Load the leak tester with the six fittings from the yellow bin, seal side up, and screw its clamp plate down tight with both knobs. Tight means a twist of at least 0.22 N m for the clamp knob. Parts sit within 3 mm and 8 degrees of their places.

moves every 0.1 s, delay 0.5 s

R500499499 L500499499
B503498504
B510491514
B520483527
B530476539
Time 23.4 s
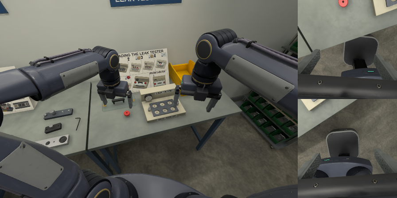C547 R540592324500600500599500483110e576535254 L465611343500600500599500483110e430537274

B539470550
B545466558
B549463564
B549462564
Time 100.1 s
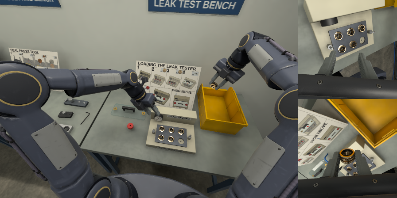C547 R581605369480597515564524427031e578546284 L510629342552585491575450458044e436540293

R480500483512468496500 L529498497497499487500
R480504483512468496500 L517499498498500492500
R480509482512468495500
R480516482512469495500
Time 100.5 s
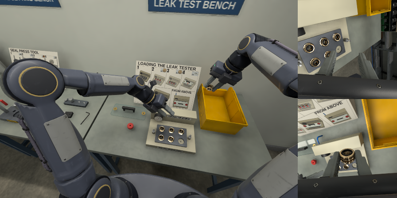C547 R572603361476595519591529470031e580542274 L528628341571569487561430463044e438545302

R480522483512469495500
R480530483513469494500
R480535483514469494500
R480537482514470494500
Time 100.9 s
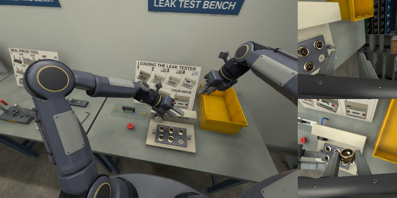C547 R564605354472593523595523522031e581539264 L538628340581557485550420467044e438550311

R481536482514471493500
R482535483513472493500
R484530486511476494500
R490517491507485497500
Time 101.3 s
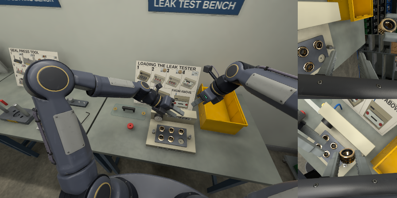C547 R555616347468591527575507566031e583538258 L538628340581557485550420466044e438550311

hold
hold
hold
L509507496501500501500
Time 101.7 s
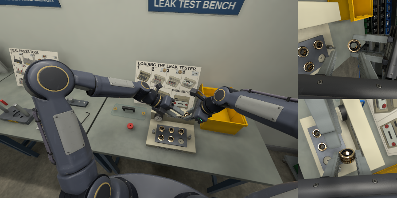C547 R547632340465589530541485590031e584539258 L538628340581557485550420466044e438550311

L517514494502500503500
L518514495
L514510496
L507505498
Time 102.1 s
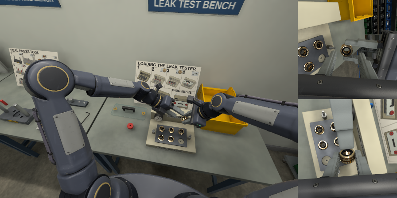C547 R545635339464588531532481593031e585539259 L538628340581557485550420466044e438550311

hold
hold
L499499498500500500460
L499499499500500500460
